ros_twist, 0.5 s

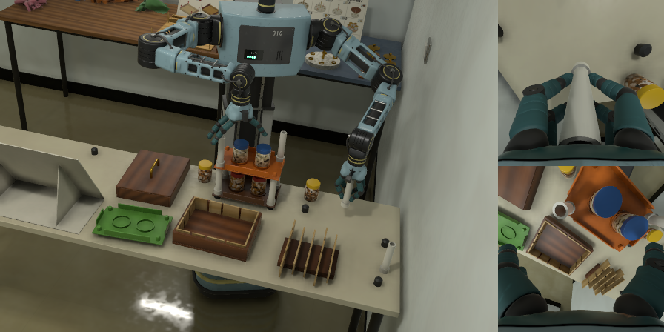R 433 -123 283, -1 1 -100, -27 96 1, 112, tips 19 -90 116, 19 90 116, -19 90 116, -19 -90 117. L 501 273 97, 0 0 -100, -54 -84 0, 16, tips 18 16 131, 19 -17 131, -19 -6 127, -19 7 127. Base. Camera 1979 -381 1247, -81 16 -56, 13 99 9

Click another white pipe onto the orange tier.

right_twist: {linear: {x: 0.113, y: -0.126, z: -0.124}, angular: {x: -0.02, y: 0.00, z: 0.70}}
right_gripper: {position: 0.112}
right_thumb: {thumb_x: 0.000, thumb_y: 0.000, thumb_z: 0.000}
right_index: {index_x: 0.000, index_y: 0.000, index_z: 0.000}
right_middle: {middle_x: 0.000, middle_y: 0.000, middle_z: 0.000}
right_ring: {ring_x: 0.000, ring_y: 0.000, ring_z: 0.000}
left_twist: {linear: {x: 0.022, y: -0.196, z: 0.115}, angular: {x: 0.00, y: 0.00, z: 0.53}}
left_gripper: {position: 0.002}
left_thumb: {thumb_x: 0.000, thumb_y: 0.000, thumb_z: 0.000}
left_index: {index_x: 0.000, index_y: 0.000, index_z: 0.000}
left_middle: {middle_x: 0.000, middle_y: 0.000, middle_z: 0.000}
left_ring: {ring_x: 0.000, ring_y: 0.000, ring_z: 0.000}
cmd_vel: {linear: {x: 0.000, y: 0.000}, angular: {z: 0.000}}
